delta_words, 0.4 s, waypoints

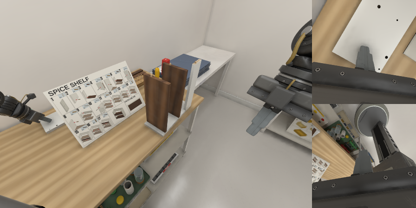R 241 263 199, -29 94 -20, 58 0 -82, 0. L -606 556 487, 17 90 41, 92 0 -39, 0. Base. Head 13 42. Camera 586, 0 67 74, 100 0 0

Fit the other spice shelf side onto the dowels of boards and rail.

R left 2 away 1 tipaway 0 open 1 L left 39 down 8 near 41 tipnear 1 open 1 B500500500
